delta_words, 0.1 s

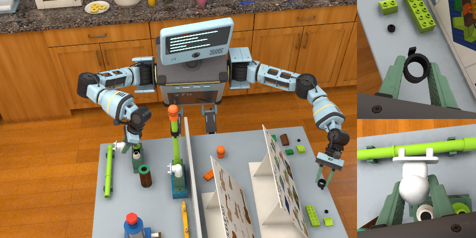R -321 1363 1186, -48 87 -9, -20 -1 98, 32. L 557 1447 1022, -36 68 -64, -87 0 49, 32. Base. Camera 1514, -4 71 71, 100 5 0

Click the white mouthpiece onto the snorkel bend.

R right 3 down 2 away 1 tipaway 0 close 32 L right 0 tipaway 0 close 1 B500500500
